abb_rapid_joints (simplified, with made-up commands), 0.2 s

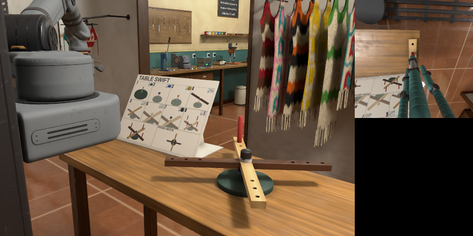R joints -84 36 57 64 -19 69 166, 392 511 146, 0 -1 -100, -68 73 0, 38. Torso joints 890. Base. Camera -197 -560 400, 70 67 -24, 69 -72 -1
MoveAbsJ [-84.3,35.9,57.3,64.1,-19.3,69.5,166.1], v10, fine, tool0;
g_MoveTo 38.4;
Set_torso [890.0];
Set_base [0.0,0.0,0.0];

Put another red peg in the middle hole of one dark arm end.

MoveAbsJ [-84.7,36.6,57.3,64.6,-18.6,68.3,166.0], v20, fine, tool0;
